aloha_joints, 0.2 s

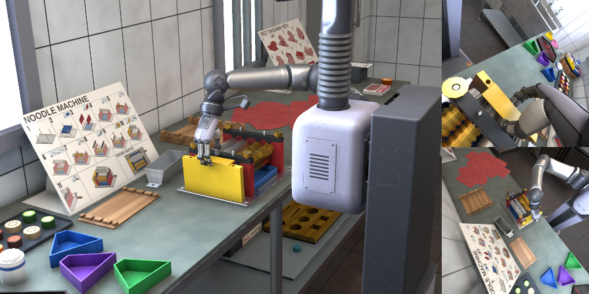R joints 100 61 84 107 -68 -74 -45, 443 -146 122, 0 -24 -97, 1 97 -24, 35, tips 13 16 103, 20 64 105, 6 65 106, -9 36 46. Torso joints 769. Base. Camera -366 1136 714, 49 -80 -35, -86 -51 -3
[1.749, 1.059, 1.464, 1.868, -1.195, -1.298, -0.791, 0.44, 0.013, 0.016, 0.103, 0.020, 0.064, 0.105, 0.006, 0.065, 0.106, -0.009, 0.036, 0.046, 0.769, 0.000, 0.000, 0.000]

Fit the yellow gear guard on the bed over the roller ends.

[1.824, 1.060, 1.504, 1.849, -1.137, -1.366, -0.708, 0.53, 0.013, 0.008, 0.104, 0.020, 0.063, 0.105, 0.006, 0.065, 0.106, -0.009, 0.036, 0.046, 0.769, 0.000, 0.000, 0.000]
